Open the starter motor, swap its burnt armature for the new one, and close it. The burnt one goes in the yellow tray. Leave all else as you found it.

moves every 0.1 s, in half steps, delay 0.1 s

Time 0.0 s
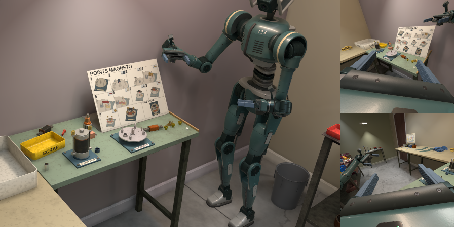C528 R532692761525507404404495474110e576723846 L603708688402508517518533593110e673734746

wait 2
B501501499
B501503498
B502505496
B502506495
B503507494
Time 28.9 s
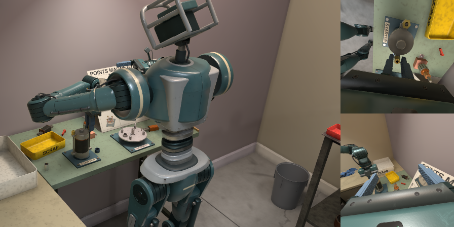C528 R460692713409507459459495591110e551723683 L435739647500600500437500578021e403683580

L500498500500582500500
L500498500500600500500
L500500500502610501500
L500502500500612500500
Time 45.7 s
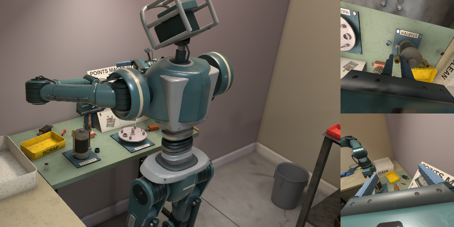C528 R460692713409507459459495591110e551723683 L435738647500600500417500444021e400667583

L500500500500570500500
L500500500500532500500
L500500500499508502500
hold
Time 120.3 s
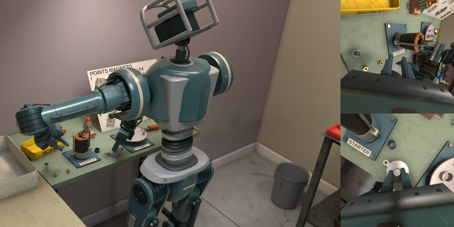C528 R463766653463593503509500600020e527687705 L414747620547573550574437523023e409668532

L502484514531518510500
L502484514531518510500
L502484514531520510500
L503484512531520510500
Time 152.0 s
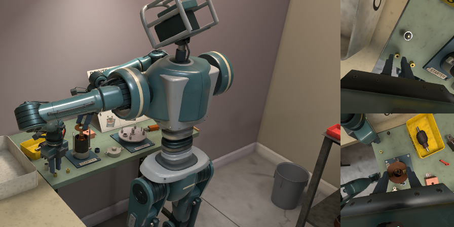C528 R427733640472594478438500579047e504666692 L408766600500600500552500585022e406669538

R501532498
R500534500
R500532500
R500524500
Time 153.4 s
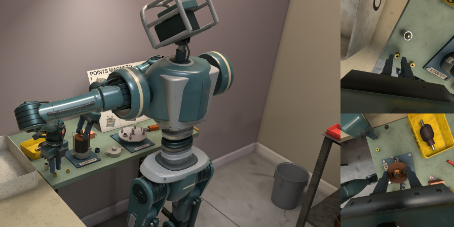C528 R427744640472593477437500578047e504673691 L408766600500600500552500585022e406669538

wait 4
R500496500
hold
hold
hold
R500498500500500500512
hold
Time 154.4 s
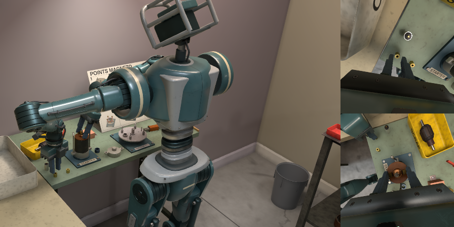C528 R427744640472593477437500578047e504673691 L408766600500600500552500585022e406669538

hold
hold
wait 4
R502502501
hold
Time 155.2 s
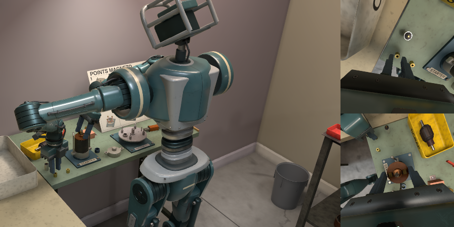C528 R427744640472593477437500578059e504673691 L408766600500600500552500585022e406669538

R500502500
hold
hold
R500488500
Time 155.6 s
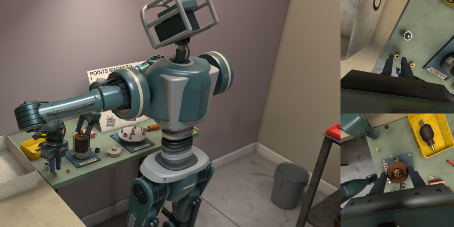C528 R427744640472593477437500578059e504673691 L408766600500600500552500585022e406669538

R502474501
R505454503500502500500
R514442504501508498500
R527452508501516498500
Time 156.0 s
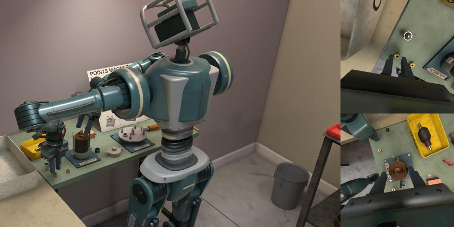C528 R428737641472593478438500578059e505670692 L408766600500600500552500585022e406669538

R541476512501526498500
R550508516501532498500
R553530518501534498500e527496528
R557542520499534497500e528504526
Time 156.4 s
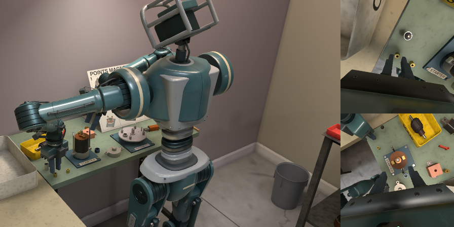C528 R437734644469594484455500589059e509664698 L408766600500600500552500585022e406669538

R557544520499536497500
R557546520501536498500
R557548520502536496500
R557546520502536496500
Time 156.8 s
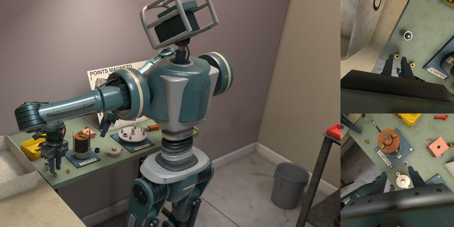C528 R450744648467594493480500598059e515667703 L408766600500600500552500585022e406669538

R556546517501536498500
R550550516501532498500
R542552515501524498500
R524544509501514498500
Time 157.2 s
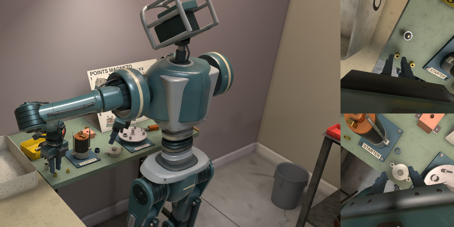C528 R461754652468595501504500600059e521674706 L408766600500600500552500585022e406669538

R510530502
R502516501500502500500
R500506500
hold
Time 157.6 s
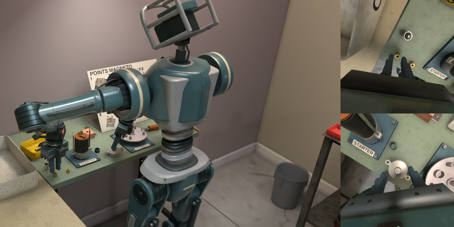C528 R463760652469595503509500600059e523680706 L408766600500600500552500585022e406669538

hold
R500506500500500500471
R500514500
R500522500
R500524500e496508494
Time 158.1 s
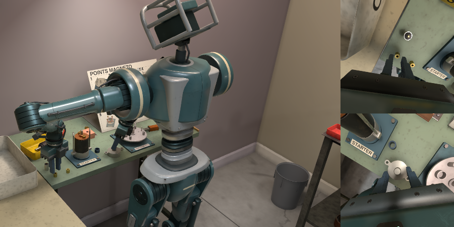C528 R463762652469595503509500600043e523681706 L408766600500600500552500585022e406669538

R500522500
R498516499
hold
hold
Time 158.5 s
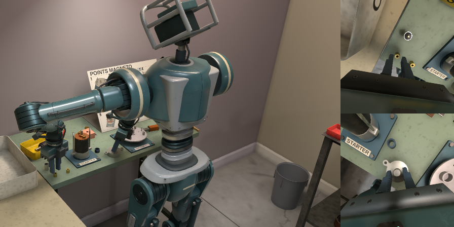C528 R463766652469595503509500600030e523683704 L408766600500600500552500585022e406669538

hold
R500500500500500500470
hold
hold
hold
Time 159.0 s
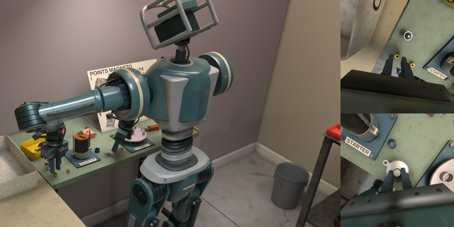C528 R463766652469595503509500600020e523683704 L408766600500600500552500585022e406669538

hold
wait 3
R502488501
R500474500
R490454493
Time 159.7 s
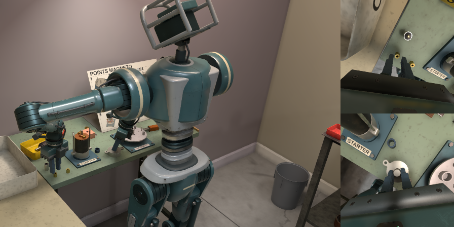C528 R463765652469595503509500600020e523682705 L408766600500600500552500585022e406669538

R478438485500498500500
R462426473500494500500e462456487
R448422465500494500500
R442420460500494500500
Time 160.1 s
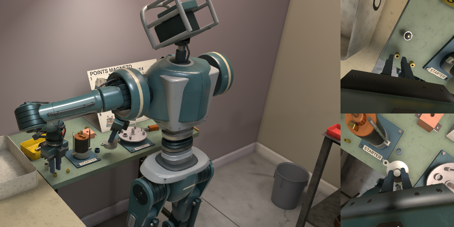C528 R457751648469595502506500600020e519676704 L408766600500600500552500585022e406669538

R442422462500494500500
R442422462500492500500
R446428464500492500500
R455438468
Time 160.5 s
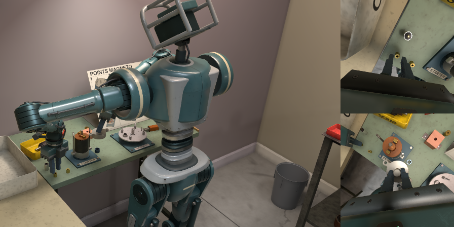C528 R445734640469595501501500600020e509667698 L408766600500600500552500585022e406669538

R465456475499496502500
R478480485
R489500495
R496506498
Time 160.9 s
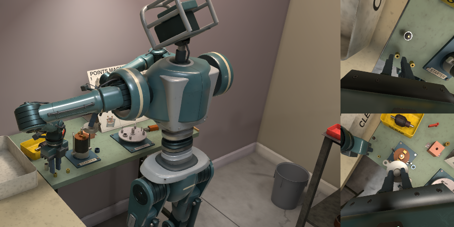C528 R438727636469595500499500600020e504663692 L408766600500600500552500585022e406669538

R498504499
hold
hold
hold
R490500507
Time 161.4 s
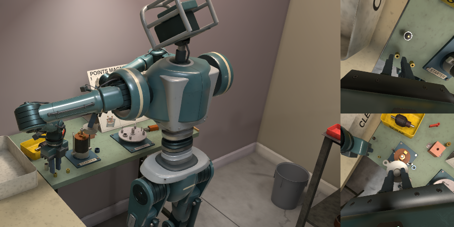C528 R438728635468595499499500600020e503663692 L408766600500600500552500585022e406669538

R479502512
R462506520
R451510524
R462518520
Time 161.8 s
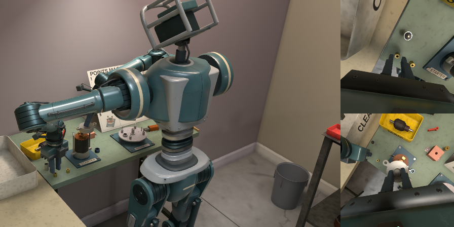C528 R432729639469595500499500600020e503664691 L408766600500600500552500585022e406669538

R480526510
R494526504
R497522501
R500520500
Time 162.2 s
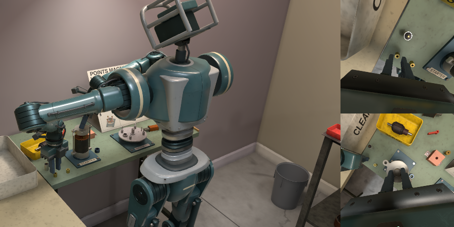C528 R428734641468595500499500600020e501667689 L408766600500600500552500585022e406669538

R500520500
R500518500
R500514500
R500508500
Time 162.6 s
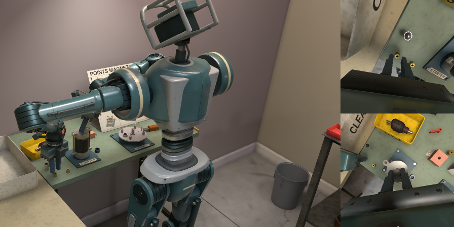C528 R427738641468595500499500600020e501670688 L408766600500600500552500585022e406669538

hold
hold
R500502500500500500510
hold
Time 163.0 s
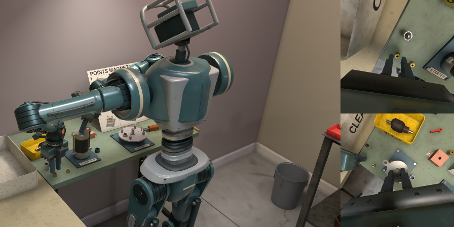C528 R427739641468595500499500600022e501670688 L408766600500600500552500585022e406669538

hold
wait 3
L500506500498498499500
L500514500
L500522500
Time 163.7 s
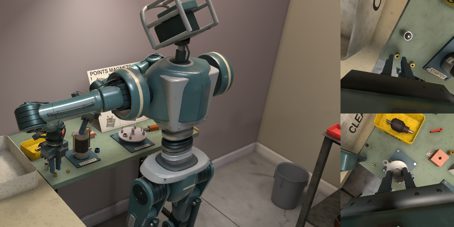C528 R427739641468595500499500600030e501670688 L408766600500600500552500586022e406670538

L500524500
L500520500
L500516500
L500510500
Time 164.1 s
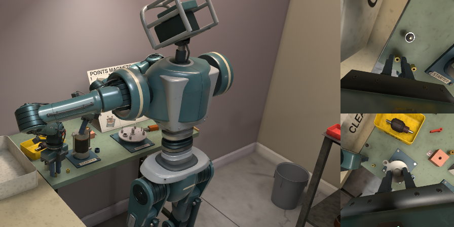C528 R427739641468595500499500600030e501670688 L408771600500600499551500586022e405672540

hold
hold
L500500500500500500478
hold
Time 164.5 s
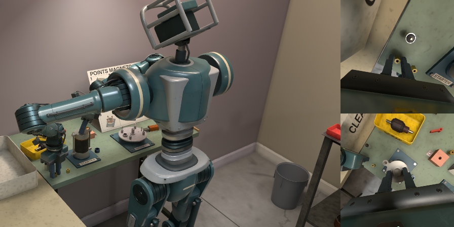C528 R427739641468595500499500600030e501670688 L408772600500600499551500586022e405672541

hold
hold
hold
hold
R502488501 L500486500
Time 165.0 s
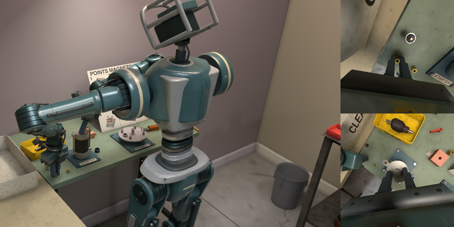C528 R427739641468595500499500600030e501670688 L408772600500600499551500586013e405672541

R504476502 L501470503500498500500
R519472511500502500500 L505452513500492500500
R537476524501508498500 L510440527500484500500
R558482540501512498500e537476548 L517430545500474500500e491484509
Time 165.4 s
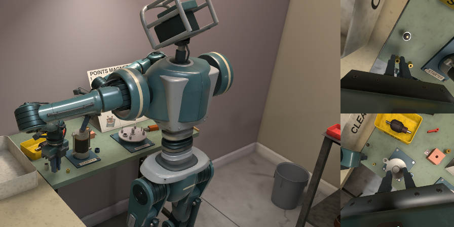C528 R430734642468595500500500600030e503668690 L408764602500600500548500588013e406670539

R576486551500516500500e553476562 L521424558500466500500e487488529
R588488558500518500500 L525420565500464500500
R591488560499518497500 L525420565500462500500
R589488559499518497500 L526422563500462500500
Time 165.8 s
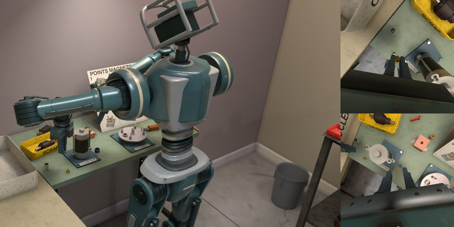C528 R447731653469595504512500599030e513663702 L413748615500600500525500597013e403668544

R589488559499518497500 L524424562500462500500
R589488559499518497500 L523428559500466500500
R588488558501518498500e585482539 L521438554500468500500
R578492551501516498500e577482529 L516470542500474500500
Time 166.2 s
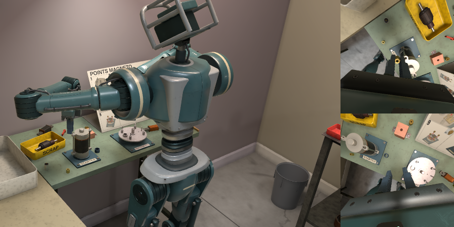C528 R467728666471595507525501597030e532661714 L419732628499600500498500600013e400667555

R561496539499512497500 L510500531501482498500
R537504524499508497500 L506520516501490498500
R518514513501504498500 L502526505500496500500
R506512505 L502518501
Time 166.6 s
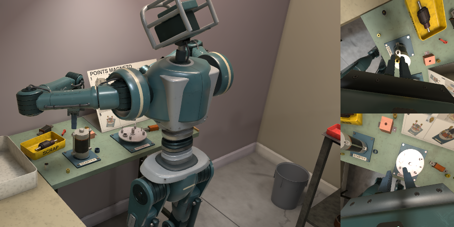C528 R478728673472596509533501594030e546659719 L421732634500600500486500599013e399668562

hold
L500502500
hold
hold
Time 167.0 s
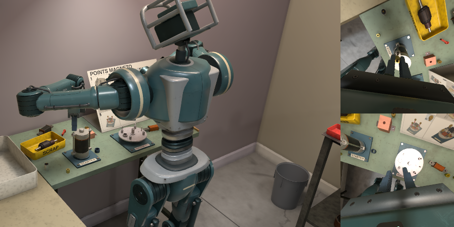C528 R478729674472596510533500594030e547660719 L421733634500600500486500599013e399669563

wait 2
L496506500
L493512501
L496516500
L497516501
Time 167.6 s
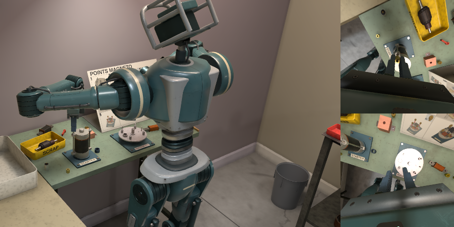C528 R478729674472596510533500594030e547660719 L420735634500600500486500599013e399669563

L498514499
L500510500
hold
hold
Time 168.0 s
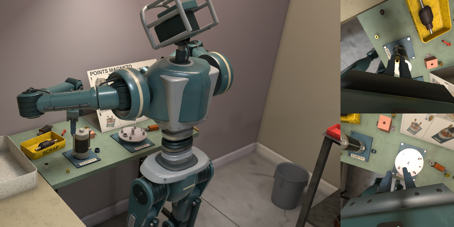C528 R478729674472596510533500594030e547660719 L420738634500600500486500599013e399670563

L500502500500522500500
L500502500500548500500e498492504
L500502500500576500500
L500502500500598500500
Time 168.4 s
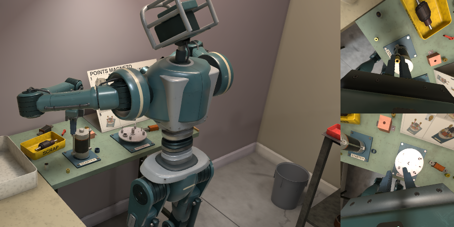C528 R478729674472596510533500594030e547660719 L420738634500600500502500600013e399669563

L500502500500608500500
L500502500500610500500
L500502500500610500500e498488504
L500502500500610500500
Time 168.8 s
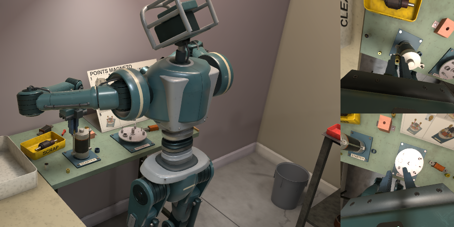C528 R478729674472596510533500594030e547660719 L420738634500600500571500570013e399669563

R500502500 L500502500500610500500
L500502500500608500500
L500502500500610500500
L500502500500610500500
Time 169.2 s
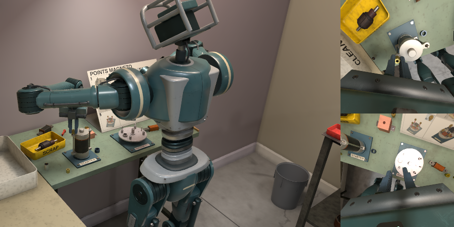C528 R478729674472596510533500594030e547660719 L420738634500600500600500496013e399667564

L500502500500610500500e498490504
L500502500500610500500
L498502499500610500500
L498502499500610500500
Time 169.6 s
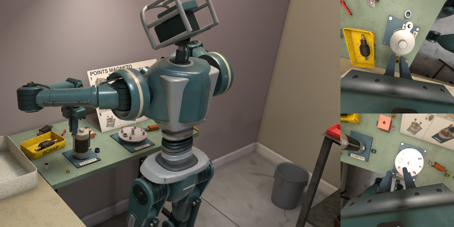C528 R478729674472596510533500594030e547660719 L420738634500600500566500425013e398665564

L498500499500608500500
L498500499500608500500e499490502
L497500501500610500500
L499500502500610500500
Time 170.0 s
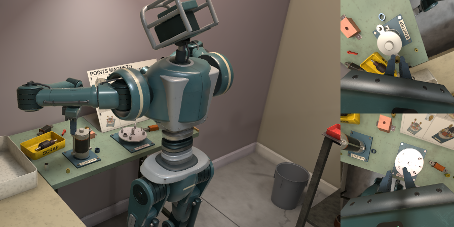C528 R478729674472596510533500594030e547660719 L420738634500600500490500401013e398664565

L497500501500610500500
L497500501500608500500
L497500501500608500500e499492502
L497500501500606500500
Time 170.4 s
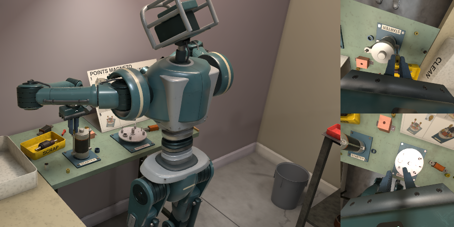C528 R478729674472596510533500594030e547660719 L420738634500600500421500439013e398663565

L497500501500588500500
L499500502500562500500
L499500502500534500500
L499500502500512500500
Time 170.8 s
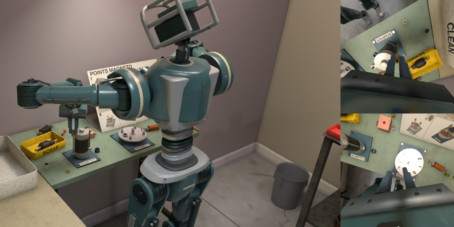C528 R478729674472596510533500594030e547660719 L420738634500600500400500499013e398662565

hold
hold
L497500501500500500510
L499500502500500500508
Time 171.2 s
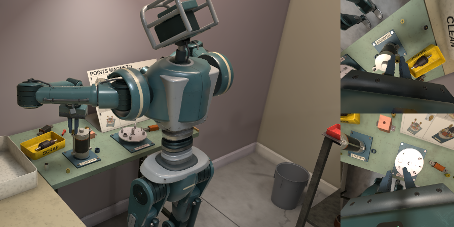C528 R478729674472596510533500594030e547660719 L420738634500600500400500505013e398662565

L500500500
hold
L501500498500480500500
L500500500500446500500e500496504
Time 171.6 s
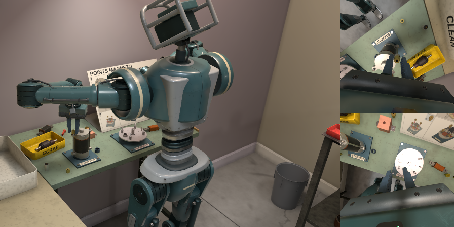C528 R478729674472596510533500594030e547660719 L420738634500600500400500505021e398662565

L500500500500418500500
L500500500500400500500
L500500500500392500500
L500500500500388500500
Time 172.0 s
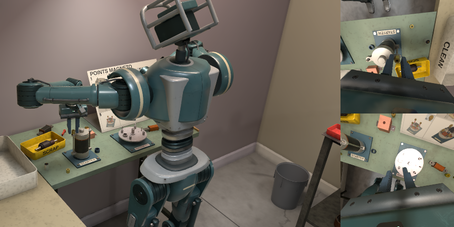C528 R478729674472596510533500594030e547660719 L420738634500600500412500452021e398663565

L500500500500388500500
L500500500500386500500e500502500
L500500500500388500500
L500500500500388500500
